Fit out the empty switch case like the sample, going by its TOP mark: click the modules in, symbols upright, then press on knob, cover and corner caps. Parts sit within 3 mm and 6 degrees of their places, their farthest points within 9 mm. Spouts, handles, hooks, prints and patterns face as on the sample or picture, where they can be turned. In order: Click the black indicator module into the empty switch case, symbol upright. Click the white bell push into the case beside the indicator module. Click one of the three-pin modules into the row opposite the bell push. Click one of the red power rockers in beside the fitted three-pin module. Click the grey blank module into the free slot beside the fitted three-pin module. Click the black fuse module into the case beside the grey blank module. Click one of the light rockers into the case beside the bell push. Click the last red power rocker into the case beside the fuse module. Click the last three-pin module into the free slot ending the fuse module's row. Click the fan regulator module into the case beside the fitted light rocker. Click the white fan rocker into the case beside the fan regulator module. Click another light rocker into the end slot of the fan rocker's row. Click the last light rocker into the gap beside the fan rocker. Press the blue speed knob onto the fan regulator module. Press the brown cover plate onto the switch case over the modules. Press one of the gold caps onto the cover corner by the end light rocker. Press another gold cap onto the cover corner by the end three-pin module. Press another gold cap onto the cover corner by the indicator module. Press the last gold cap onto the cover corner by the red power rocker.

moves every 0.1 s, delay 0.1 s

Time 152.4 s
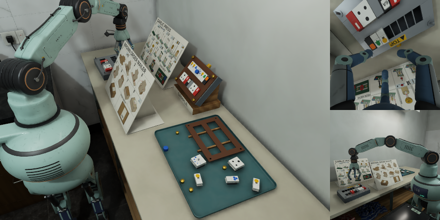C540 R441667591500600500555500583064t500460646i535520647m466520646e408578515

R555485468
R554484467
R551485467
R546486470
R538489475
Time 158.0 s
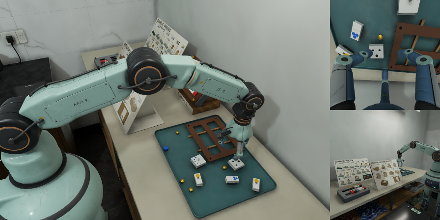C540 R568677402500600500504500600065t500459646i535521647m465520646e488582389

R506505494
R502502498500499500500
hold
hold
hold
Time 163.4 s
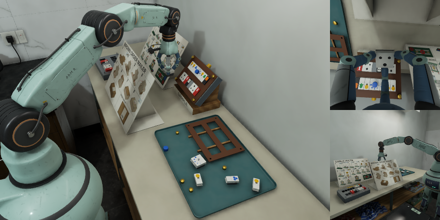C540 R505647507501600500504500600044t500468646i528516646m477513645e451571439

R500500501
R500500500
hold
Rt500514495m509494496 B503500500
B511501500
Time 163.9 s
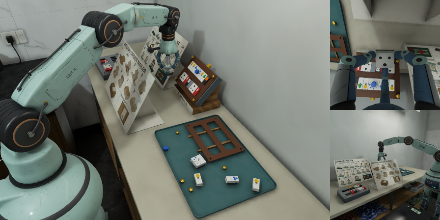C540 R505647507500600500504500600044t500468646i528516646m477513645e451571439

B523502500
B535503500
B546503499
B554504499
B560505499
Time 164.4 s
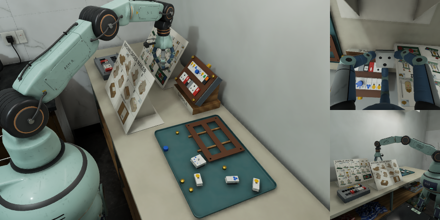C540 R499646522500600501504499600044t500468646i528516646m477513645e445571452

B563505500
Ri485486493m508494497 B565505500
B565505499
B561505499
B555504499
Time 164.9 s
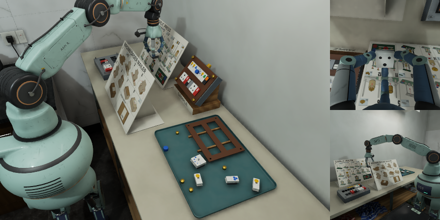C540 R486647555500600500505500600044t500468646i527516646m476513645e432571484

B547503500
B538503500
B527502500
B514501500
hold
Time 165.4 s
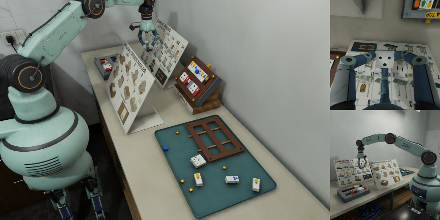C540 R477647575501600500505500600044t500468646i527516646m476513645e424571506

hold
Ri485485493m507495498
hold
hold
hold
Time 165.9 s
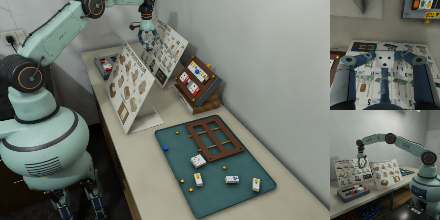C540 R478647574500600500505500600044t500468646i527515646m476513646e423571506

hold
R493502503
R483506507
R468511513
R457514518
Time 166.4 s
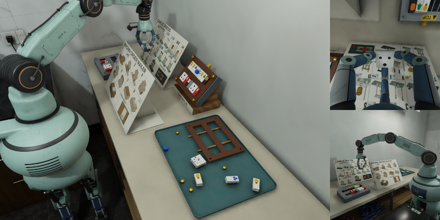C540 R473649576500600500505500600044t500468646i527515646m476513646e421570507

R448517522
R443520524500501500500
R441521525
R441521525
R442521524
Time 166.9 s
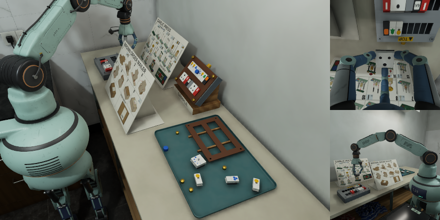C540 R443659589501600500506500600044t500468646i527515646m476513646e408567514

R442521524501501500500
R442522524
R442522523
R449520521
R456518518i485484492
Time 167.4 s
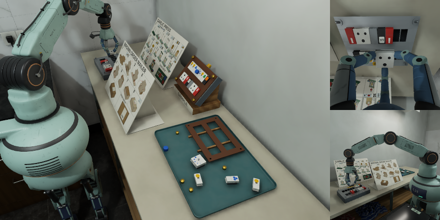C540 R412671602501600501507499600044t500468646i527515646m476513646e393574522

R470513512
R481509506
R492505502
hold
hold
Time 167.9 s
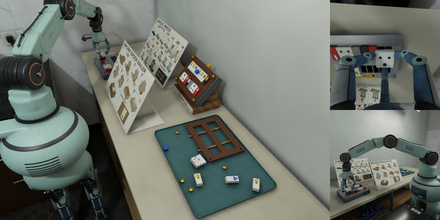C540 R400676607501600501507499600044t500468646i528515646m476513646e385581526

Rt501514495m506496498
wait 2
R500501500
R500502500499500501500
R500505500
R500507500499499500500
R500509500
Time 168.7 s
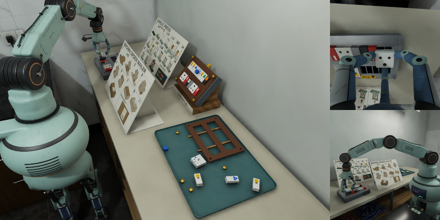C540 R400677607500600500507500600044t500468646i528515646m476513646e386582527

R500509500
R500507500
R500505500
hold
hold
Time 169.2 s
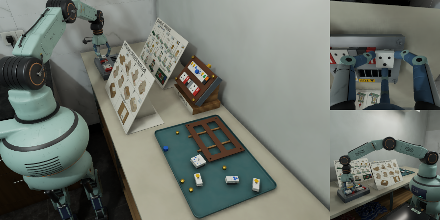C540 R400681607500600500506500600044t500468646i528515646m476513646e386585528

hold
Rt500507498i492492497m503498499
Rt500501500i499500500m501500500
Rt500498500i502501500m498501500
Rt500496500i504502500m496502500
R500501500t500494500i505503500m491505500
Rt500494500i505503500m492505500
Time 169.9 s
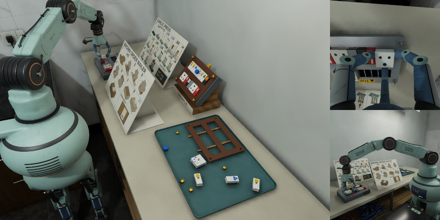C540 R400681607500600500506500600049t500465646i530517646m475514646e386585528

Rt500498500i503502500
Ri501501500
R500495500
R500486500
R500484499
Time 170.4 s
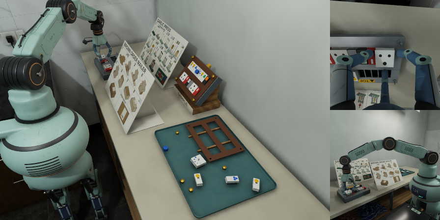C540 R400681607500600500506500600061t500461646i534519646m467519646e386584527

R499491499
R498498499t500511500i490494500m510495500
R497501499500500501500
Rt500512500i490494500m510495500
Rt500510500i490494500m510494500
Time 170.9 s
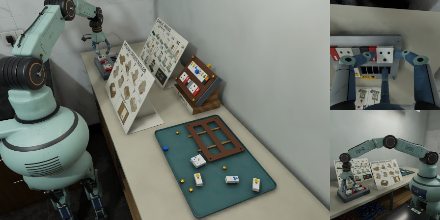C540 R399677607500600500506500600047t500469646i528516647m473516646e386581527

Rt500507498i491495497m508495497
Rt500503500i497498500m502498500
Rt500504501i497498501m503498501
Rt500502501m501500502
Rt500503501m503499501
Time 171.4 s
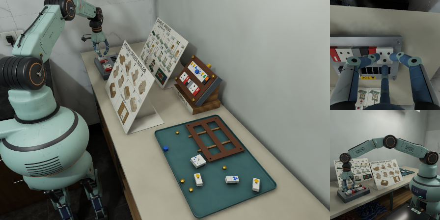C540 R399677606499600500506500600027t500479646i519510646m481511646e386581527

Rt500513494i484491491m515491492
Rt500501500i499500500m501499500
R500504500
R500508500
R500510500i503502501
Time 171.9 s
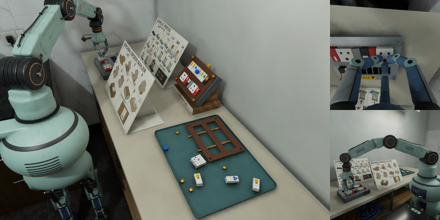C540 R399677606499600500506500600014t500484646i513507645m487507645e386581527

R500509500
R500508500
R500507501i501501500
R500509501t500499500
R500512500i502501501
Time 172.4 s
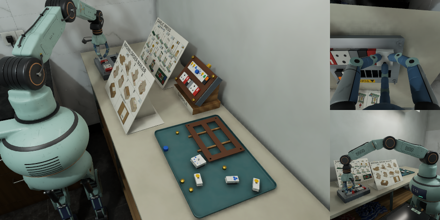C540 R399681606500600500506500600019t500482647i515509646m485508646e386584527

R500514500m498502501
R499514500
Ri500500501m500501500
Rt500505498i493496497m507496497
Rt500511496i486492493m514492493
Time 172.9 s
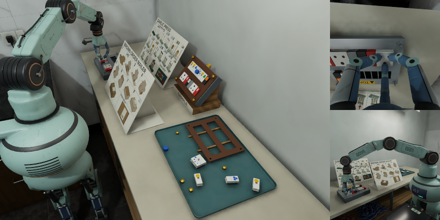C540 R399682606500600500506500600020t500482646i515509646m485509646e386585528

Rt500516492i479488487m520488487
R500509502
R500500503t500491506i510507506m490507506
R500490500t500488507
R502480484501504500500t500487507
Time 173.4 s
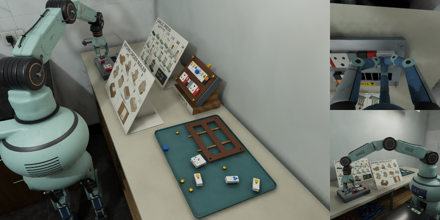C540 R399683606500600499506501600000t500490642i506502641m494502641e386585528

R504474465501508500500t500490502i509505502m491506502
R507472451500512500500t500484499i516509500m484510500
R510473444499515500500t500482498i519511500m481511500
R513474441499517500500
R514475440499518500500
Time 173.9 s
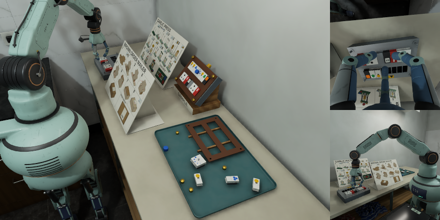C540 R402670587500600501522499598047t500466647i526515647m474515646e386559516

R516476440499520500500
R517477441499521500500
R518478442498522500500
R519479442498523500500
R521480442499524500500
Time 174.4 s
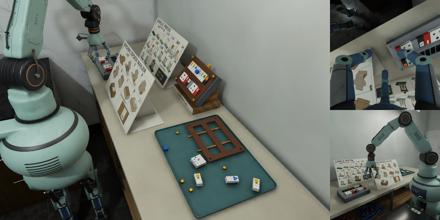C540 R410657555500600501556499583064t500459646i535520647m465520646e387536493

R522481442499525500500
R522482442499526500500
R523482443499527500500
R525483443498527500500
R526485443498527500500
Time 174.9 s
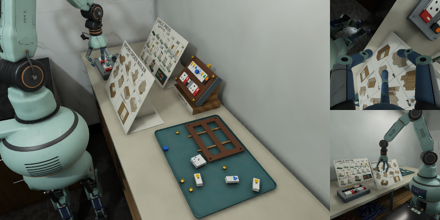C540 R421647524500600501587500548064t500459646i535520647m465520646e386523470

R527487443499528500500
R529488443499529500500
R530489443499529500500
R531490444498528500500
R533492444498528499500
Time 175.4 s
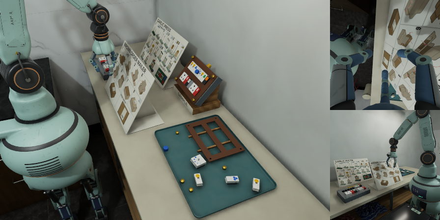C540 R436640493499600501600501499064t500459646i535520647m465520646e382519455

R535494445498528499500
R536496446499528500500
R538498446499528500500
R539501447499528500500
R540503447498527500500
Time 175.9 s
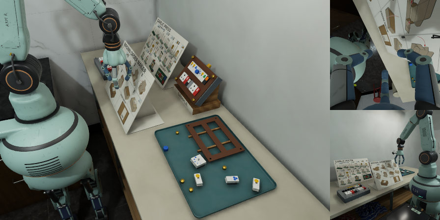C540 R453637463499600501586501449064t500459646i535520647m465520646e387519449

R542505449498526499500
R544508450499525499500
R545511452499524499500
R546515454499524499500
R547518456499523500500
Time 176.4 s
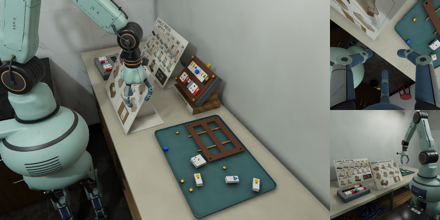C540 R475641436499600501553501415064t500459646i535520647m465520646e407523443

R548521458499521500500
R549524461499520499500
R550527465499519499500
R551531469499517499500
R551535473499515499500
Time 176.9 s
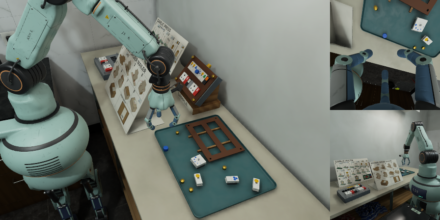C540 R500653414499600501517501401064t500459646i535520647m465520646e431538431

R551538477499512499500
R549539481499509499500
R544537486
R537533491
R527525495
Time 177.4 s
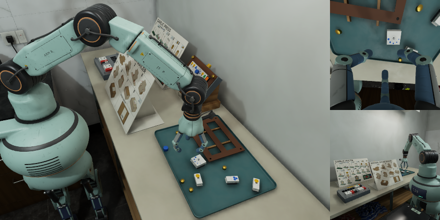C540 R525672402498600500497500400064t500459646i535520647m465520646e453565422

R518516498
R510508500
R503503500500500499500
hold
hold
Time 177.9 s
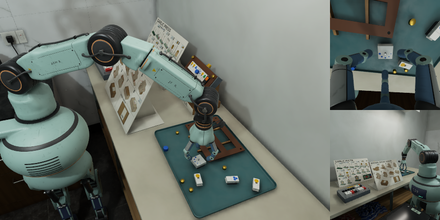C540 R533680401499600500497500400064t500459646i535520647m465520646e458576421

hold
R501504500
R501508500
R501512500500501500500
R501516499
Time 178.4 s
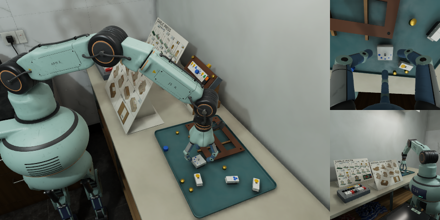C540 R533682401500600500497500400064t500459646i535520647m465520646e458577421

R501516499
R501514500
R500510501
R500505500
R500502500
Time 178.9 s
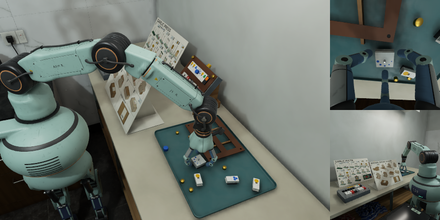C540 R533689401500600500496500400064t500459646i535520647m465520646e460582420

hold
Rt500505500i495497500m505497500
Rt500512500i489494500m510494500
Ri489494500m510494500
Rt500512500i489494500m510494500
Rt500502499i496496498m502499499
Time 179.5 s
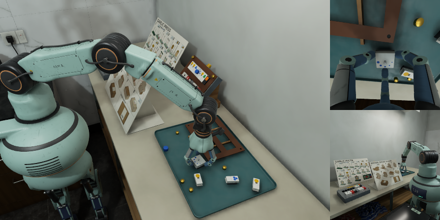C540 R533689401500600500496500400048t500468647i528517647m473516647e460583420

Rt500507497i490491495m508496496
Rt500512495i483487491m514492493
Rt500514495
hold
R500500500
